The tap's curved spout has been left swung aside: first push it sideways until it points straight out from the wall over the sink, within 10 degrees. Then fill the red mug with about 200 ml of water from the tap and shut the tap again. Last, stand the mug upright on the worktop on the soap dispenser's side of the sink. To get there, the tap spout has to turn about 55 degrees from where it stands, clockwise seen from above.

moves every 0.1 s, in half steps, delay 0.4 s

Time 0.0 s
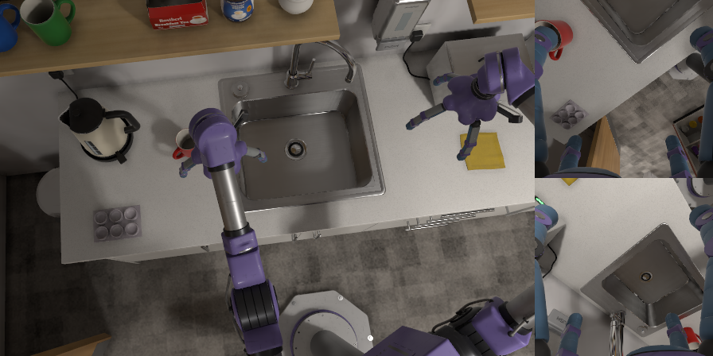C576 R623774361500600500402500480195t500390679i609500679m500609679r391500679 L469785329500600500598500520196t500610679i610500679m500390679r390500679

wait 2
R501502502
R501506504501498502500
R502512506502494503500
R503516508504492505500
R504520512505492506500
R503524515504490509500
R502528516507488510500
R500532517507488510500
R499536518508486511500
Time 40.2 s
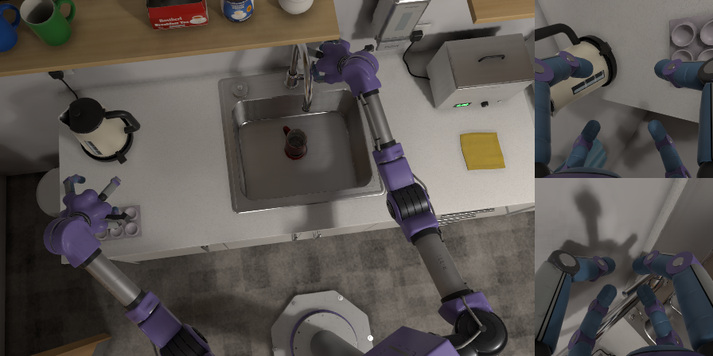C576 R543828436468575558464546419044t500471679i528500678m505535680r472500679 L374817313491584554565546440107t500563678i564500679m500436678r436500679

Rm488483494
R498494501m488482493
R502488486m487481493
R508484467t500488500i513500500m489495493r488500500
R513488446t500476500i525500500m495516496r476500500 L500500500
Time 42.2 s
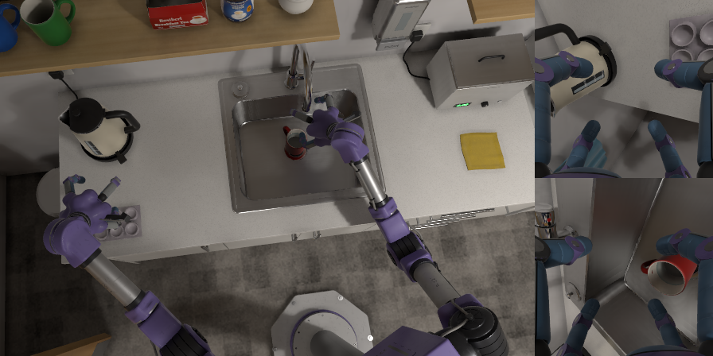C576 R537860391469578554463542417110t500435679i565500679m500565678r435500679 L374817313491584554565546439107t500563678i564500679m500436678r436500679

R489524481496500498500
R496518491
R499508498
hold
hold
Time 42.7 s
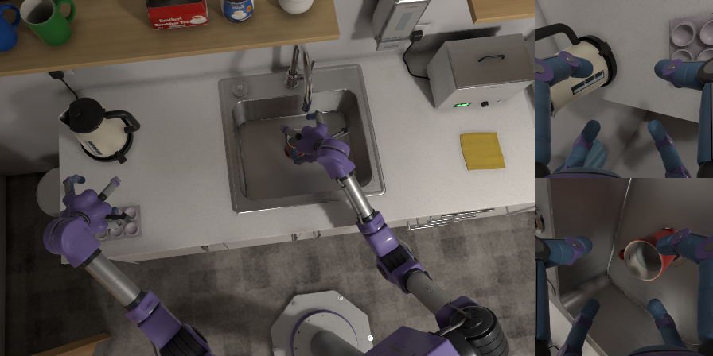C576 R531868380473581552464541417110t500435679i565500679m500565678r435500679 L374817313491584554565546439107t500563678i564500679m500436678r436500679

hold
R500516503
R499536506
R497554510
R495560511
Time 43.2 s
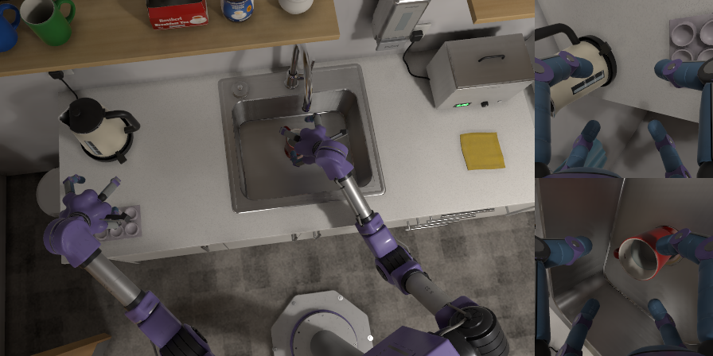C576 R531870379473582551464541416110t500435679i565500679m500565678r435500679 L374817313491584554565546440107t500563678i564500679m500436678r436500679

R496562508
R497558507
R497550507
R496542505
R497532502
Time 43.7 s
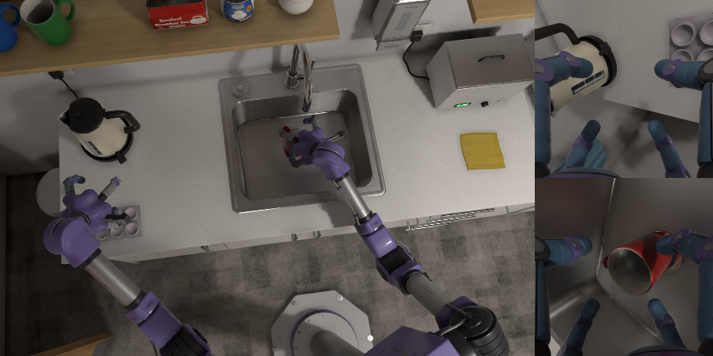C576 R530882382473582551464540416110t500435679i565500679m500565678r435500679 L374817313491584554565546440107t500563678i564500679m500436678r436500679

R498522501
R500512500
hold
hold
Rt500506500i494500500m500494501r506500500
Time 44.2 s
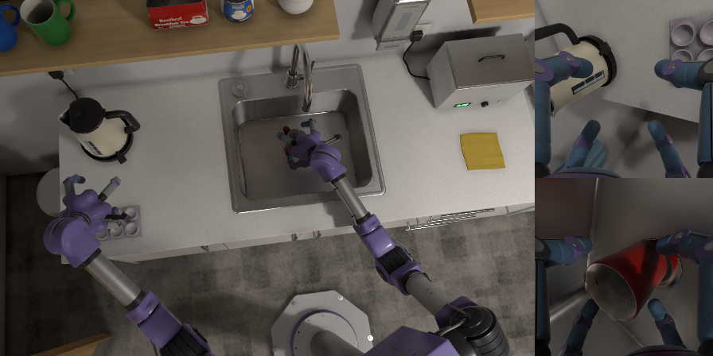C576 R529893383473582551464540416110t500435679i565500679m500565678r435500679 L374817313491584554565546440107t500563678i564500679m500436678r436500679

Rt500512500i488500500m500488501r512500500
Rt500512500i488500500m500488500r512500500
Rt500513500i488500500m500487500r512500500
Rt500512500i488500500m500488500r512500500
Rt500502500i494500500m501500500r499500500
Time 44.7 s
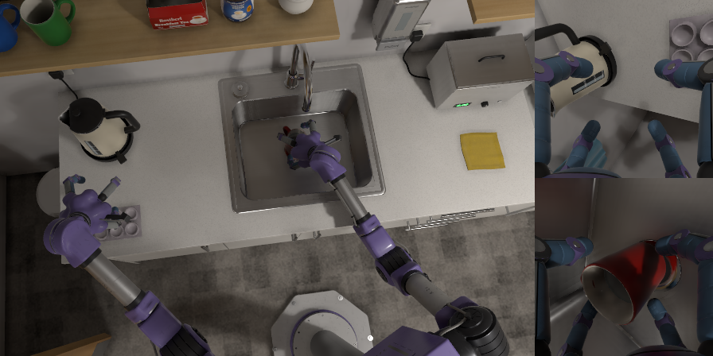C576 R529894383473582551464541416104t500439679i562500679m500562679r438500679 L374817313491584554565546439107t500563678i564500679m500436678r436500679

Rt500511495i487500495m500483494r517500494
Rt500523490i472500488m500466486r534499486
Rt500531486i461500481m500455478r545500479
R500492500r544499480
R502484499
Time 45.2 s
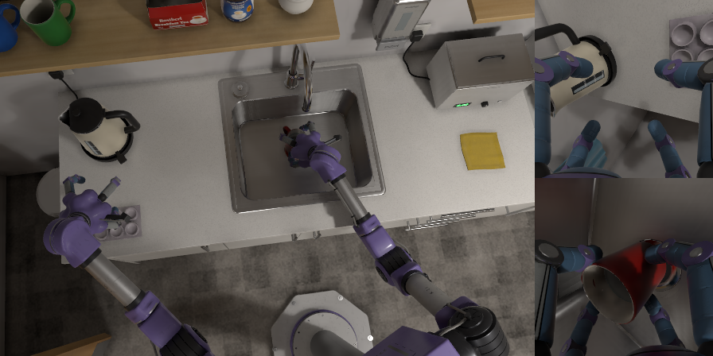C576 R529894383473582551464540416082t500450680i548500679m500552680r446500680 L374817313491584554565546440107t500563678i564500679m500436678r436500679

R500470497r542498481
R500460497
R500456497
R502460499
R502472499t500528488i462502481m498456478r542497481
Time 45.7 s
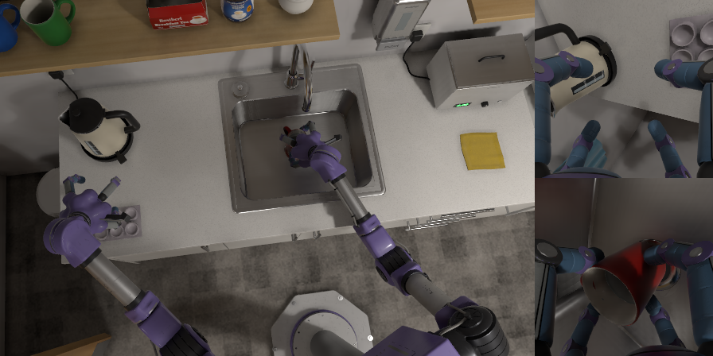C576 R530893383473582551464540416077t500453678i546500678m500550679r450502678 L374817313491584554565546439107t500563678i564500679m500436678r436500679

hold
hold
hold
R500482500
R500468500
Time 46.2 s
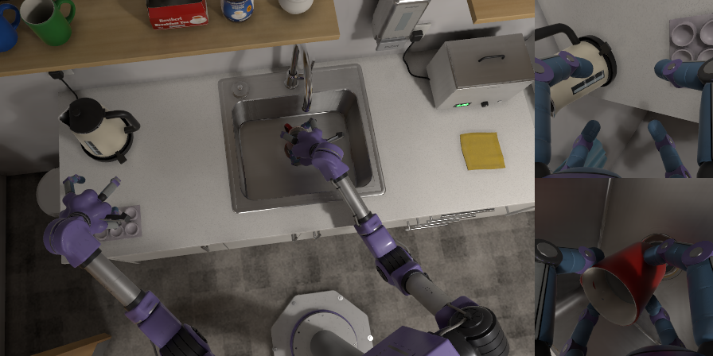C576 R530884382473582551464540416077t500453678i546500678m500550679r450502678 L374817313491584554565546439107t500563678i564500679m500436678r436500679

R500452500
R506446498500502500500
R519440496498506501500
R538440495497512500500
R560444494496516498500i462503481r542496481
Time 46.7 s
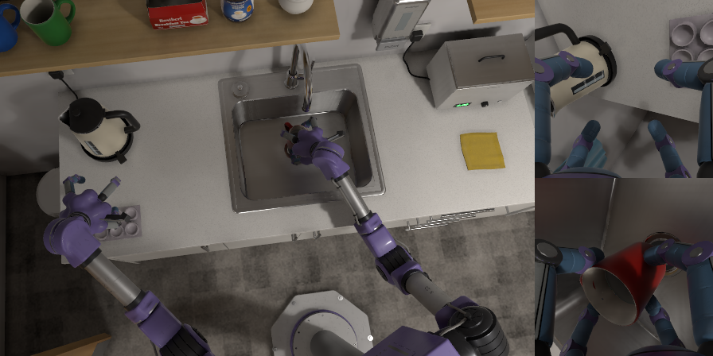C576 R530880382473582551464541416077t500454678i546500678m500550679r450502678 L374817313491584554565546439107t500563678i564500679m500436678r436500679

R573450491496520501500
R581452493497522500500
R580448494500522500500
R580446494500522500500
R581446493500524500500
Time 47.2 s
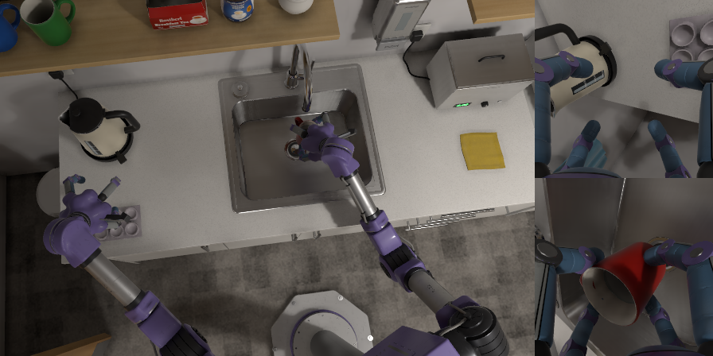C576 R539866381478583552456539419077t500453678i546500678m500550679r449501678 L374817313491584554565546439107t500563678i564500679m500436678r436500679

R582446490499524498500
R582450490499524498500
R586454492499524498500
R589460493498524501500
R591472493498524501500
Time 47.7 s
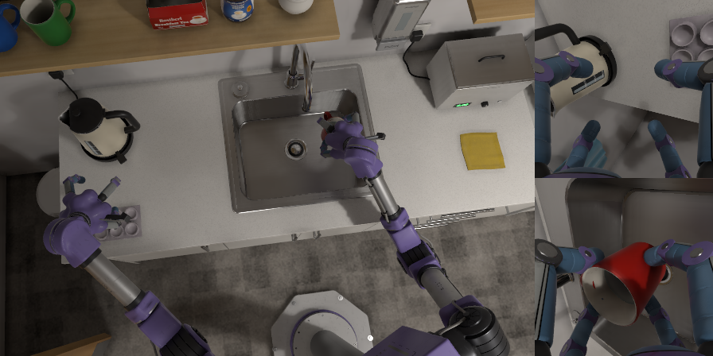C576 R561852379489583555440539430077t500453678i546501678m499550679r449501678 L374817313491584554565546440107t500563678i564500679m500436678r436500679

R595484495499526498500
R597494494499528498500
R597500491499528498500
R595500491499526498500i462504482m498455478
R590498491498524501500
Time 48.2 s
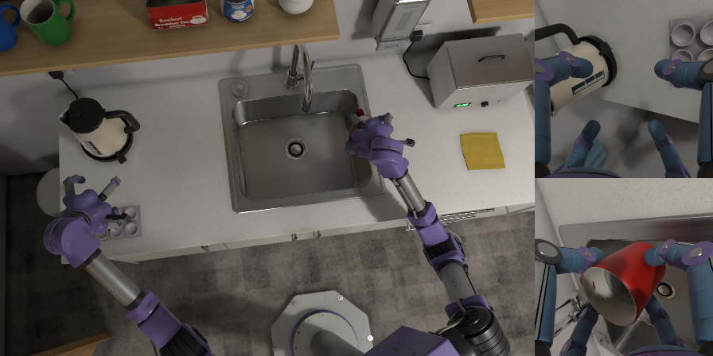C576 R584843377501583556426538445077t500453678i546501678m499550679r449501678 L374817313491584554565546440107t500563678i564500679m500436678r436500679

R581496493498522501500
R574494496500520500500
R562500497499518498500
R552508497499516498500
R533520498498510501500
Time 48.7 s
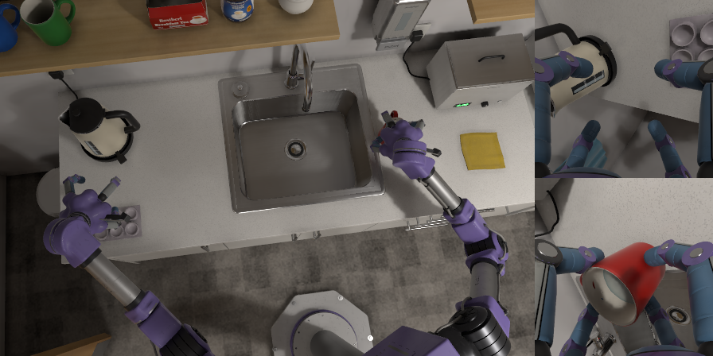C576 R609842374514583554415538463077t500454678i546501678m499550679r449501678 L374817313491584554565546440107t500563678i564500679m500436678r436500679

R514528499
R504528499
R499522498
R499516498
R499512498
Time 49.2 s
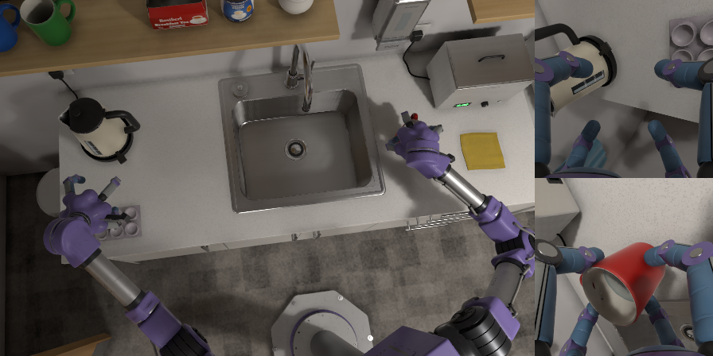C576 R622845374521583552411538475077t500454678i546501678m499550679r449501678 L374817313491584554565546440107t500563678i564500679m500436678r436500679

R499508498
R500504500
hold
hold
R500500500
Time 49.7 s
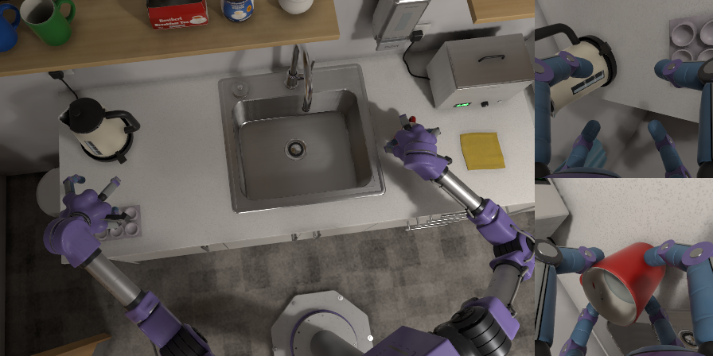C576 R622851373521583551411538475077t500454678i546501678m499550679r449501678 L374817313491584554565546439107t500563678i564500679m500436678r436500679

R500502500502500499500
R500506500
R500498500500500500500
hold
R500498500
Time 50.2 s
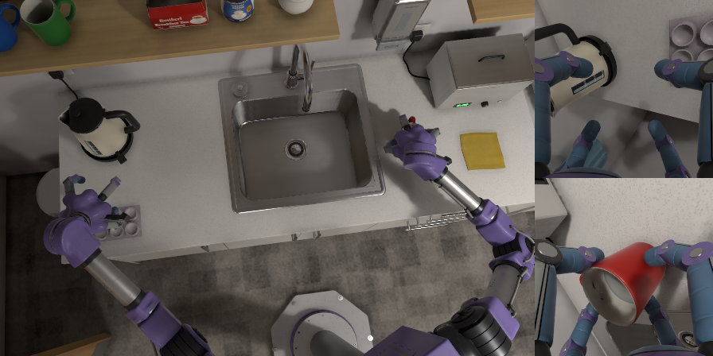C576 R622852374521583551411538475077t500453678i546501678m499550679r449501678 L374817313491584554565546440107t500563678i564500679m500436678r436500679

Ri463503482m500455477r543498481
hold
hold
R500500500t500521492i471503488m500465485r533499488
Rt500507498i490501497m500487496r512499497
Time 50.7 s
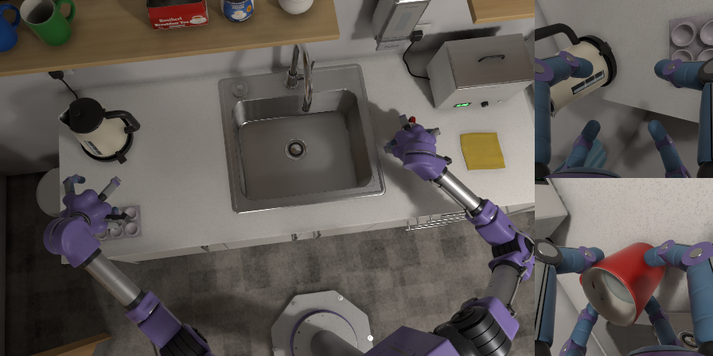C576 R622852374521583551411538475077t500453678i546501678m498550679r449501678 L374817313491584554565546440107t500563678i564500679m500436678r436500679

Rt500499500i501500500m500501500r499500500
Rt500497500i503500500m500503500r498500500
Rt500495500i505500500m500504500r496500500
Rt500486500i515500500m501511500r489499500
Ri514499501r488498500
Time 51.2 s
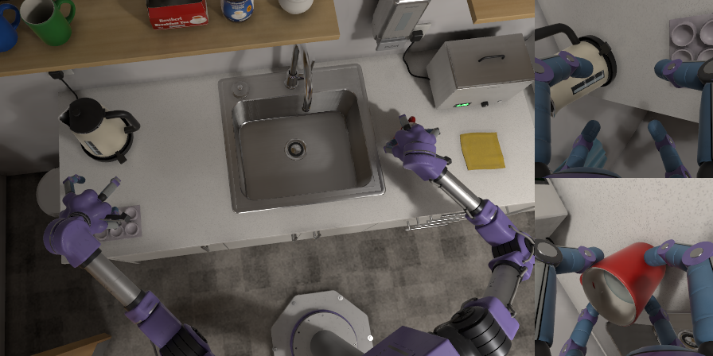C576 R622852374521583551411538475079t500453678i547501678m499551679r448501679 L374817313491584554565546440107t500563678i564500679m500436678r436500679

Rt500493501i509499501m501506500r495499500
hold
Rr502500500
R500498500
R499482496
